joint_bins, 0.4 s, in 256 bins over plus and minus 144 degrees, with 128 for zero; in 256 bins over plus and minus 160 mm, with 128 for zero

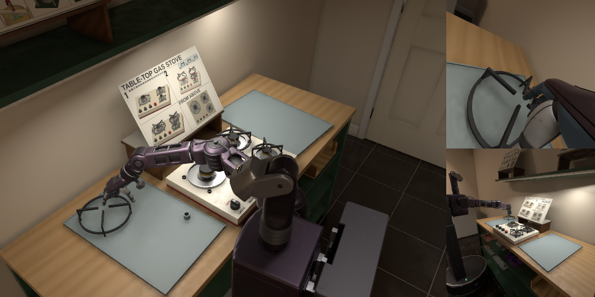R joints 83 33 -96 58 102 -42 -18, 661 -151 879, 2 2 -100, 79 61 3, 60, tips 12 -10 103, 13 89 104, 5 36 63, -8 33 55, -18 33 50. Torso joints 629. Base. Camera -84 494 1873, 35 -69 -64, -89 -46 0

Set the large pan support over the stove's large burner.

127 127 127 127 129 129 127 142 129 135 129 128 118 129 128 128 128 128 128 128 128 128 128 129 128 128 128
